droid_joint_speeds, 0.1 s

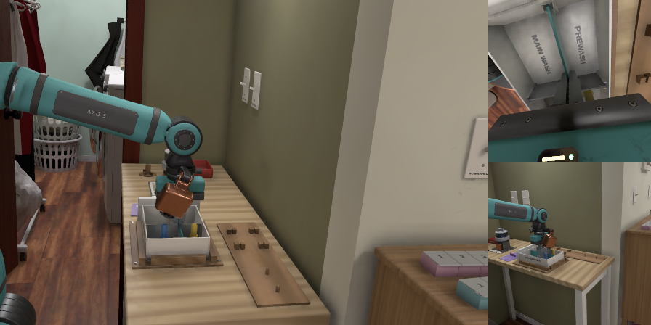R joints 24 -18 122 0 75 89, 429 -167 38, 0 -1 -100, 92 -40 0, 2. Camera -148 -1137 500, 60 76 -25, 80 -60 9

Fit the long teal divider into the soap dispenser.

[0.00, 0.00, -0.02, 0.00, 0.02, 0.00, 0.68]
